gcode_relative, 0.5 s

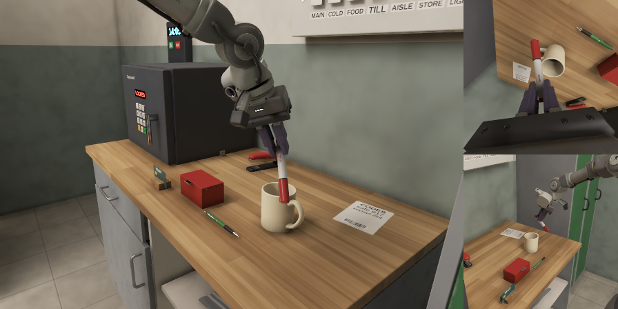R 721 188 209, 34 30 -89, -93 20 -30, 15. Camera 712 -421 398, -14 94 -32, 99 15 1

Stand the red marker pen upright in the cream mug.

G91 G1 X13.2 Y47.5 Z7.9 A9.6 B7.2 C-6.0 S0.3
